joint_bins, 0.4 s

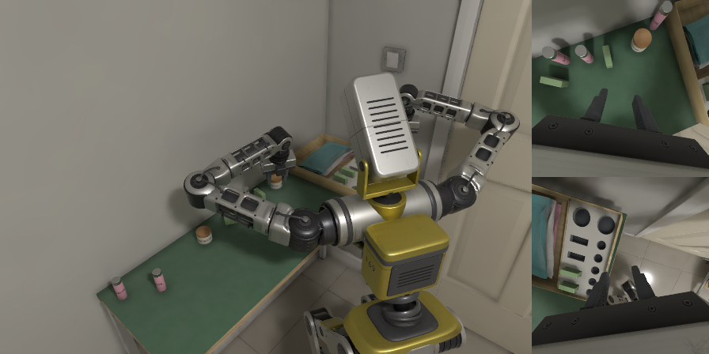R joints 128 58 -105 108 -76 98 -105, 420 -279 182, 16 -7 -98, -46 -89 -1, 40. L joints 110 55 -88 123 91 -91 68, 411 190 145, 35 -1 -94, -1 -100 1, 44. Torso joints 232. Base. Camera -637 465 886, 81 -18 -56, -26 -96 -6

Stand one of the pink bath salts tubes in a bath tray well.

128 128 128 128 128 128 128 92 136 169 119 121 121 115 129 96 128 128 128 128
